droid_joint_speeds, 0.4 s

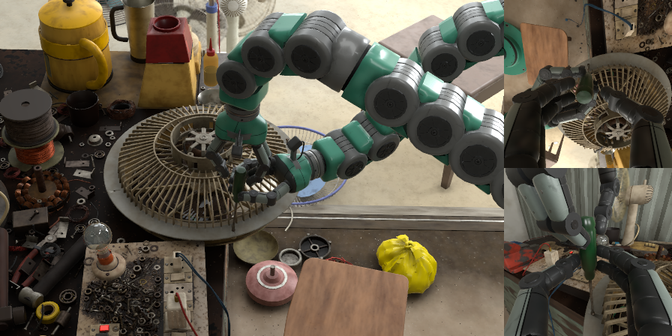R joints -27 19 7 24 142 23 -84, 786 243 179, 64 76 3, 76 -64 3, 18, tips 0 -18 145, 12 17 147, -12 18 147. L joints 26 21 -14 1 13 36 -164, 790 246 223, 4 0 -100, 98 21 4, 33, tips 0 26 145, 12 -25 146, -12 -25 146. Camera 435 1195 1163, 24 -70 -67, -94 -35 3

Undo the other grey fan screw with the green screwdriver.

[0.00, 0.00, 0.00, 0.00, 0.00, 0.00, 0.00, 0.97, 0.000, 0.000, 0.000, 0.000, 0.000, 0.000, 0.000, 0.000, 0.000, 0.01, -0.01, -0.01, 0.01, 0.02, -0.01, 0.00, 0.77, 0.000, -0.009, 0.000, 0.000, 0.008, 0.000, 0.000, 0.008, 0.000]
